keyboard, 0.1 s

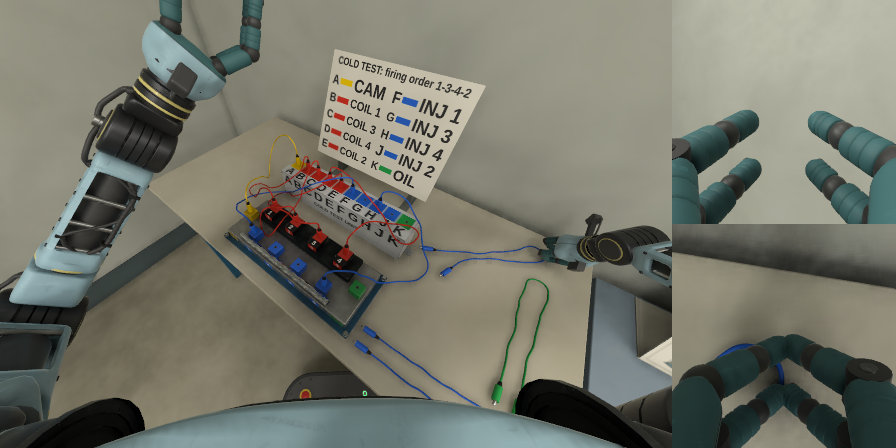R 613 555 326, 23 87 44, 89 0 -46, 0, tips 18 -3 130, 19 6 131, -19 4 130, -19 -5 130. L -119 37 374, 65 -60 46, 60 78 18, 30, tips 19 23 131, 19 -24 131, -19 -24 131, -19 23 131. Base. Head -2 52. Camera 1399, 0 79 61, 100 0 0

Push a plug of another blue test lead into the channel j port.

R> d8 s9 e1
